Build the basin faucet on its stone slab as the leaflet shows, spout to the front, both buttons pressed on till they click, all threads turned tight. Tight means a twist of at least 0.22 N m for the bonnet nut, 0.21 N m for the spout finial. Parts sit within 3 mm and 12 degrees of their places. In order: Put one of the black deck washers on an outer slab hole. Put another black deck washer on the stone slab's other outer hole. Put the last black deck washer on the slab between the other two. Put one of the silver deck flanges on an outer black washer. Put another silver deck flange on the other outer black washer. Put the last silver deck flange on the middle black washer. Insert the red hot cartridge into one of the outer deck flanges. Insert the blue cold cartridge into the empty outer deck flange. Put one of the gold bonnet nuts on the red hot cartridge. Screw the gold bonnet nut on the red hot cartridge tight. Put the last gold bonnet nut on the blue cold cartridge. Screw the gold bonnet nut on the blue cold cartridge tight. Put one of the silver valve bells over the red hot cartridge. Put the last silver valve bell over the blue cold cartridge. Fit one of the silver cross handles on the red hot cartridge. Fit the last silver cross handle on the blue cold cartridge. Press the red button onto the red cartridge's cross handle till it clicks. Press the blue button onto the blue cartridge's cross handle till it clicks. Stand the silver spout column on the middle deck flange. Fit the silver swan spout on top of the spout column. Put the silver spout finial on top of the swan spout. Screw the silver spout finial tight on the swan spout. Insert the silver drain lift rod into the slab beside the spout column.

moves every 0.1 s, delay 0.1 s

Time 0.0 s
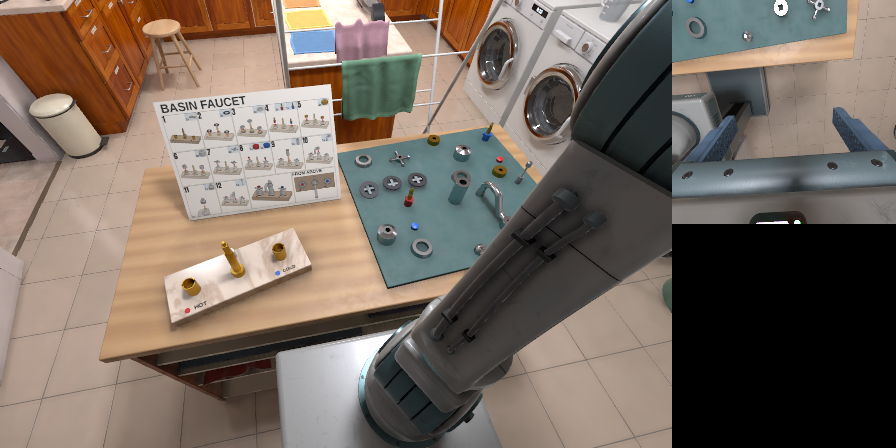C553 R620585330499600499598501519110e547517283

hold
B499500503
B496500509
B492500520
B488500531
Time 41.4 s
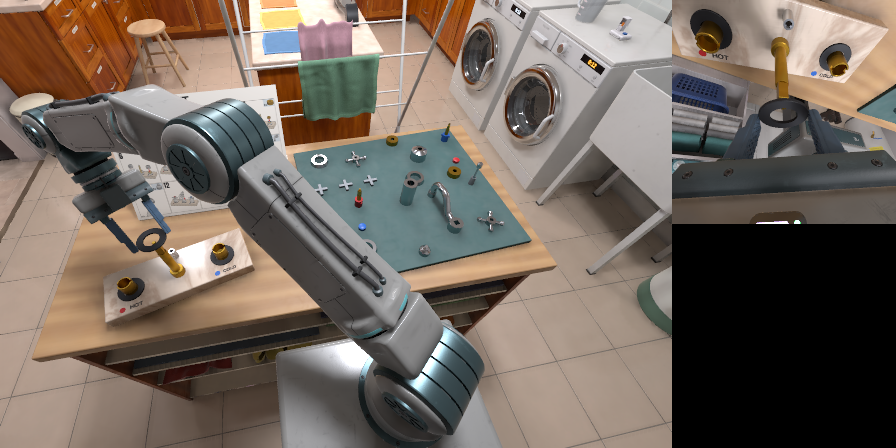C553 R412627334537585463571500570055e469558320

R500529500
R500530500
R500529501
R500529500
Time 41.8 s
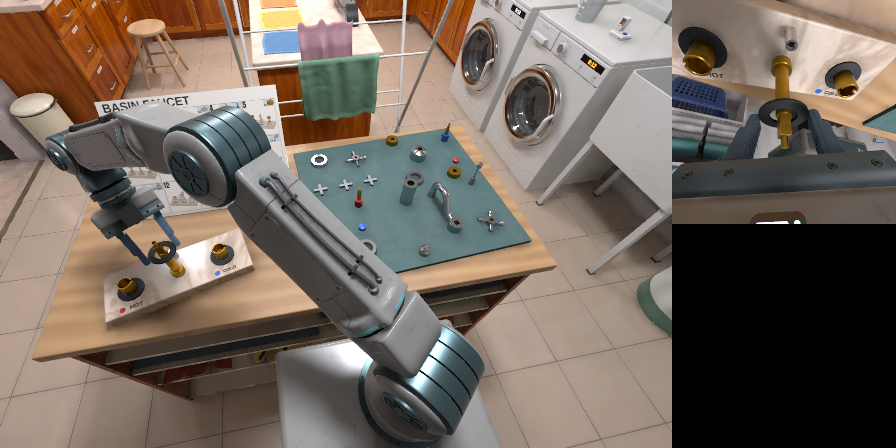C553 R413640334537585463571500570055e467561322

R500528500
R500524500
R500518500
R500510500
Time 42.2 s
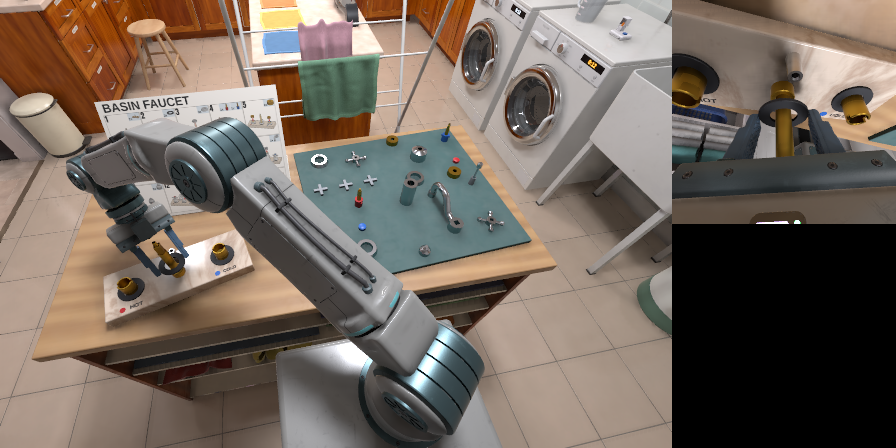C553 R413651334537585463571500571055e465566323

hold
hold
hold
hold
hold
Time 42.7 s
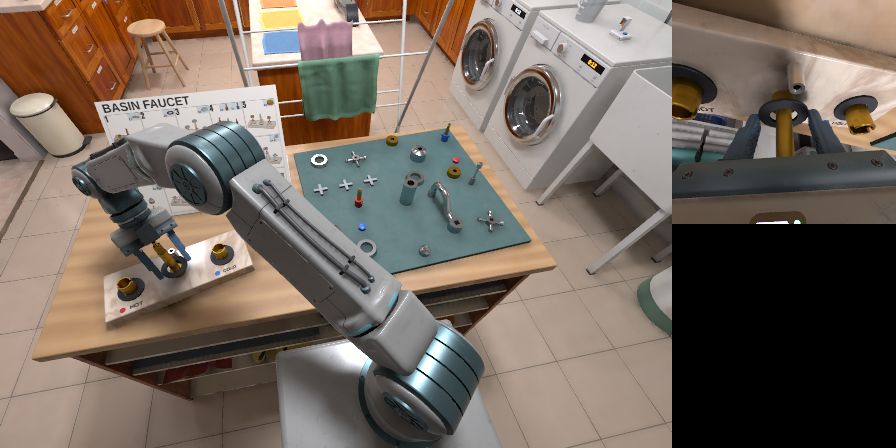C553 R412654334536585463571500571055e465567324

R501502500
R501505500501500500500
R501506500
R500506499
R500506500
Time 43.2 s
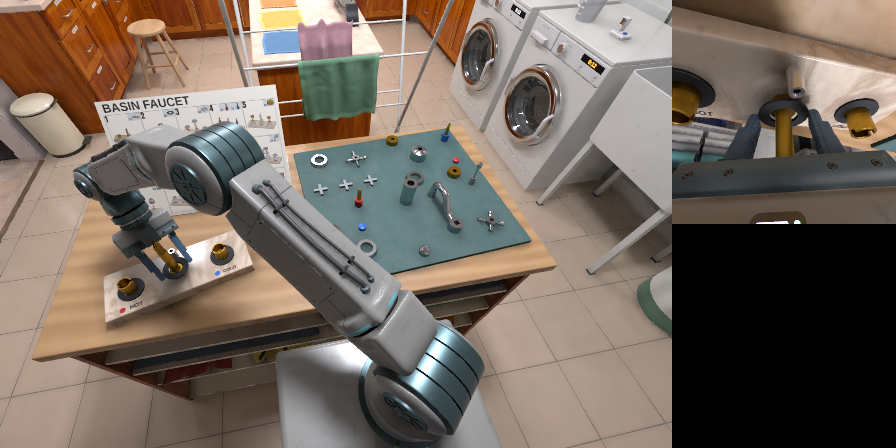C553 R413656334536586464571500571055e464567324

R500505500
R500505500
R500505500
R500504500
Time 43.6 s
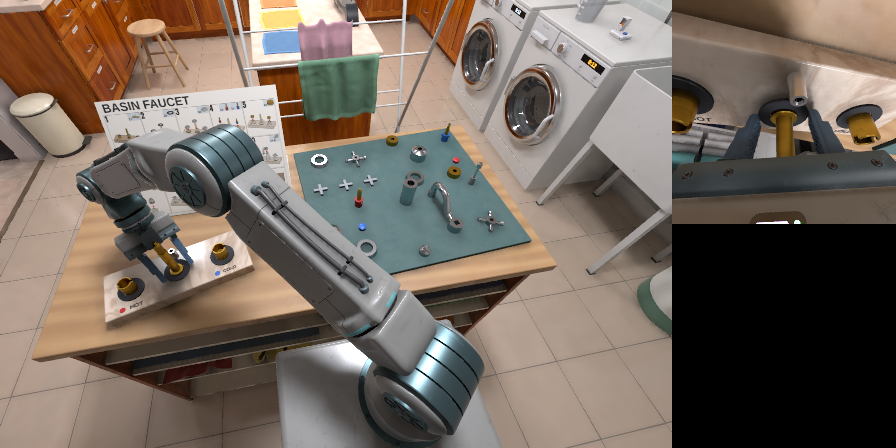C553 R413658334536586464571500571055e464569324

hold
hold
hold
R501499500500500500513
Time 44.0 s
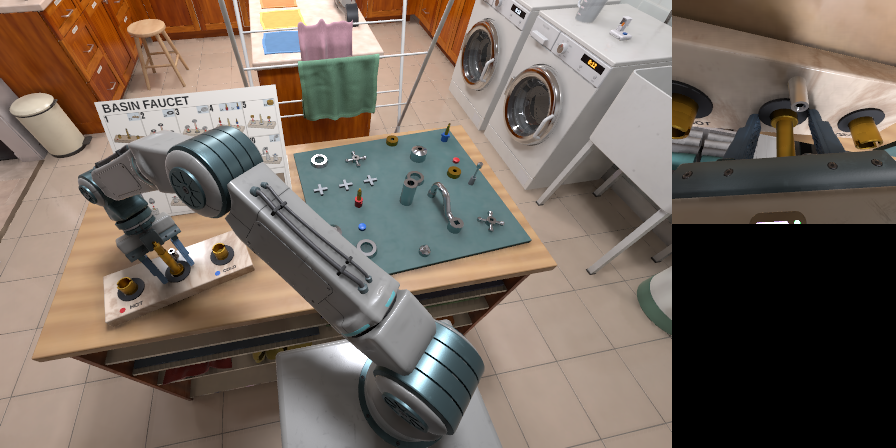C553 R412659334536586464571500571055e464569324

hold
R500500500
hold
hold
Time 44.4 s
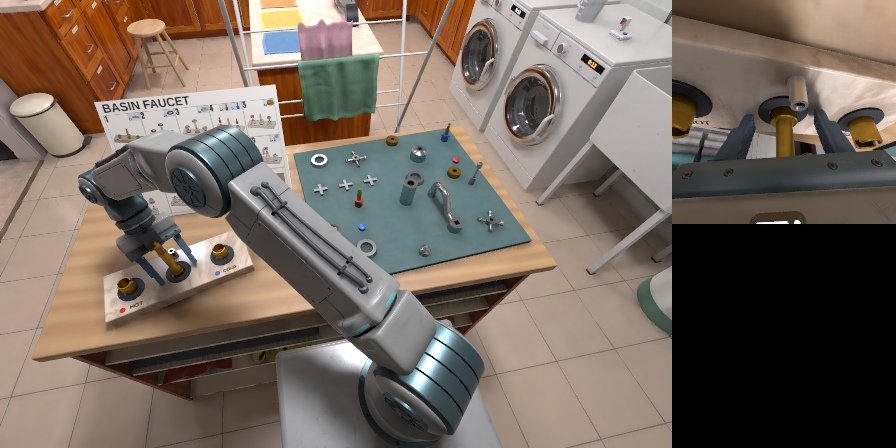C553 R412659334536586464571500571068e464569324

hold
R501487500
R501474500e507488500
R500459500
R500451500
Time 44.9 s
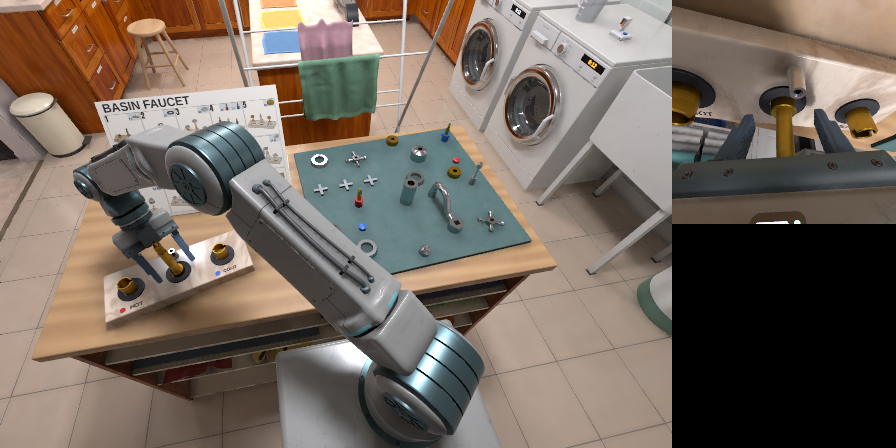C553 R413654333536586464571500571068e465567324

R502446499
R506447498500501500500
R519457496502503502500
R533472493503505503500
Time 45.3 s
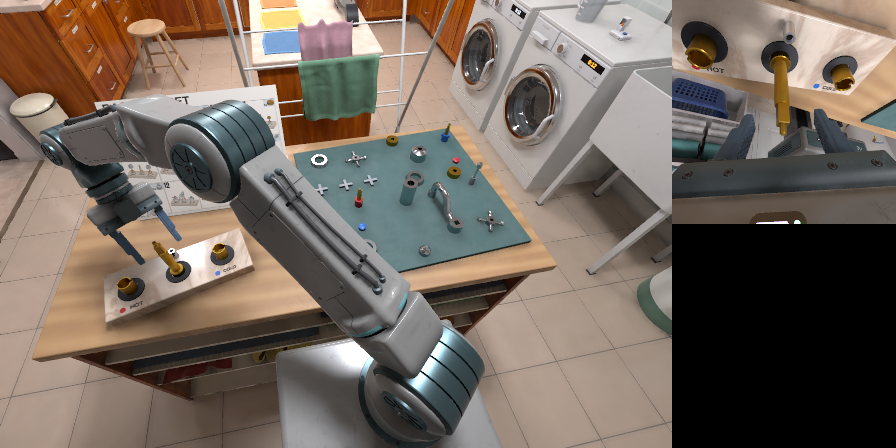C553 R414632333536586464571500570068e470557321

R545490493504507504500
R549506494505508504507
R550514496505508504500
R551514499505509504500
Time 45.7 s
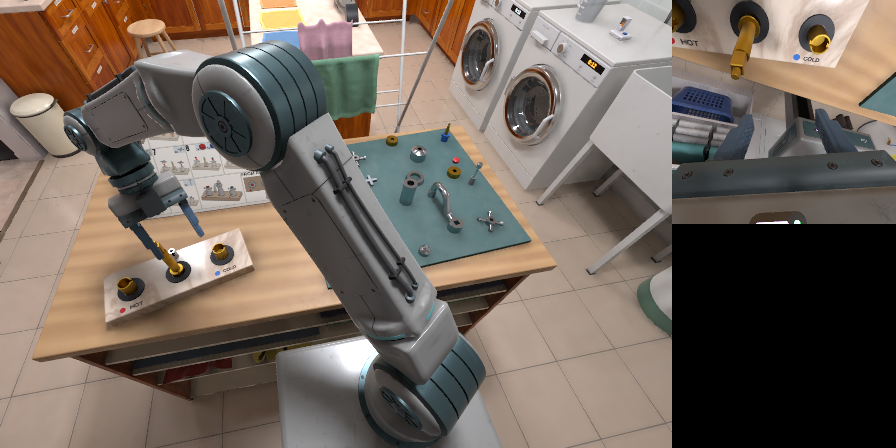C553 R430627331528590466578500563075e487538315

R552514503506509504500
R552514506506508503500
R551514508506508503500
R550514511506509503500
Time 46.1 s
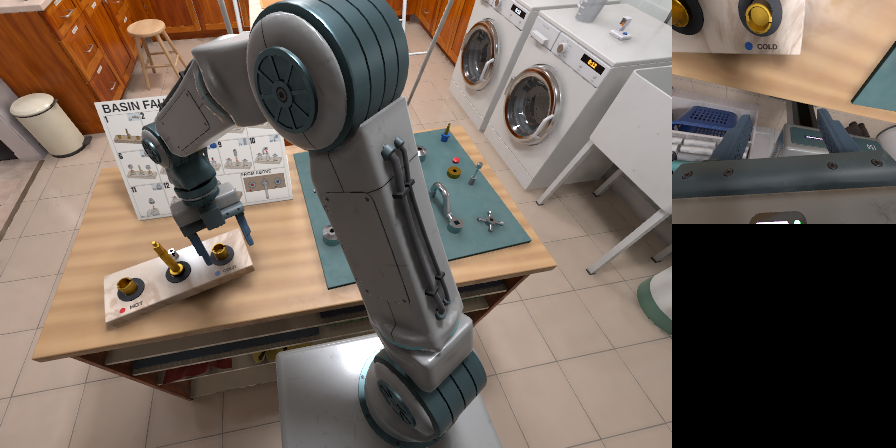C553 R452633331518594471585500553075e502528308

R551514513507509503500
R550514515507508503500
R550514516507508503500
R550515517507509502500
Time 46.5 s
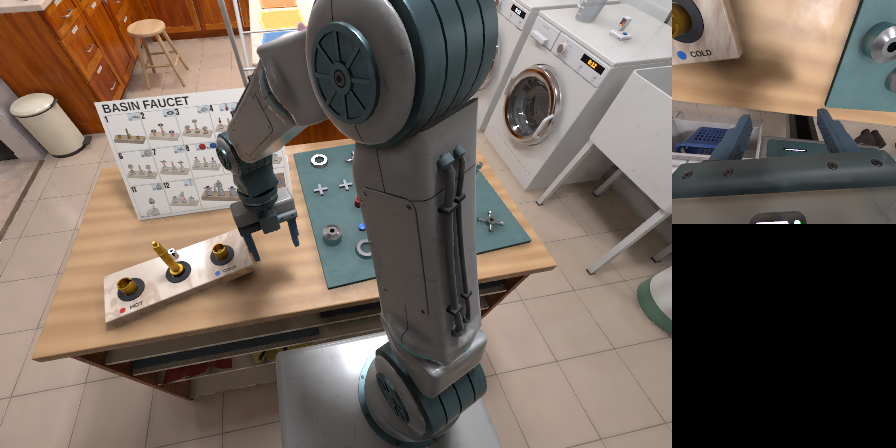C553 R474639337510597478591500541075e513522303

R550514518507509502500
R549514518507508502500
R550514518507508502500
R550514518507509501500
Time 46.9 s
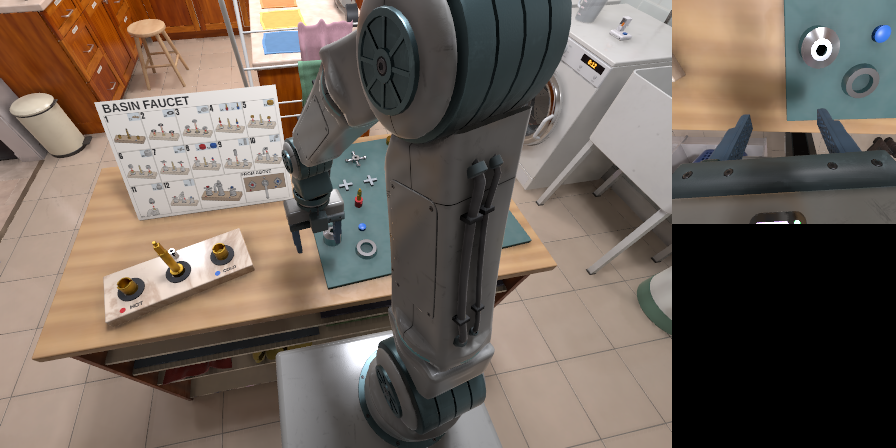C553 R495646344504599487596500529075e520520301

R549513518507509501500
R546514517507508501500
R534517512505505500500
R519518506503503500500
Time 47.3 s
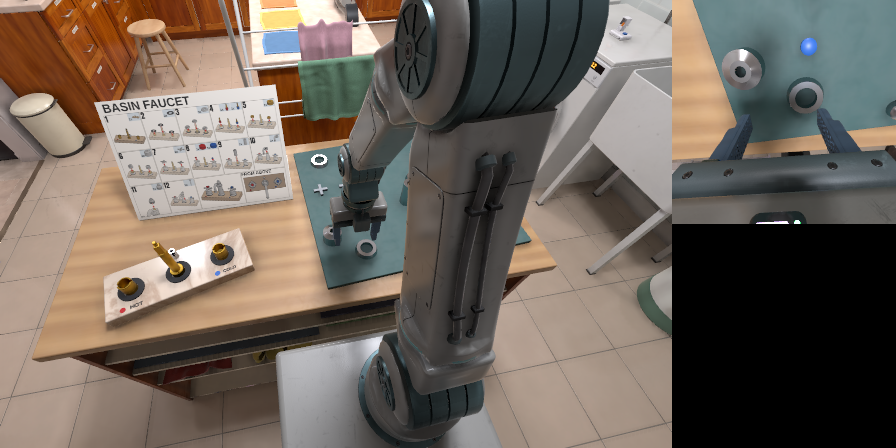C553 R516652351500600497599501517075e526521304

R508512502
hold
hold
hold
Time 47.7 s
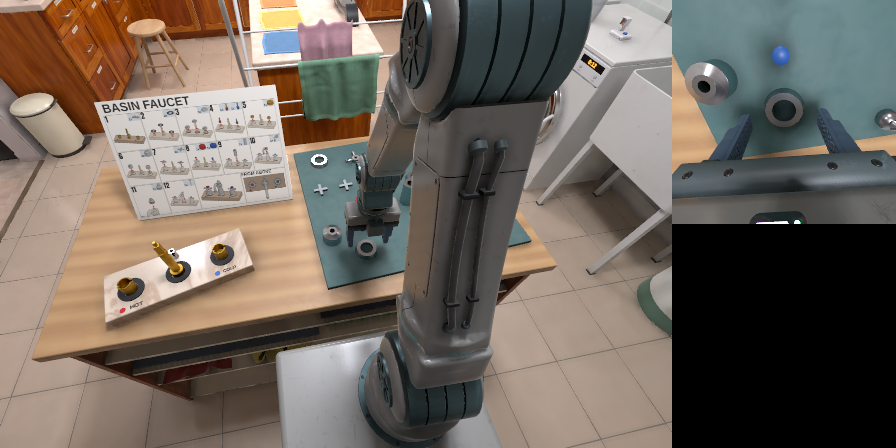C553 R521657353500600499599500514075e527522308

R500509500
R500518500
R500520500
R500516499500500500489
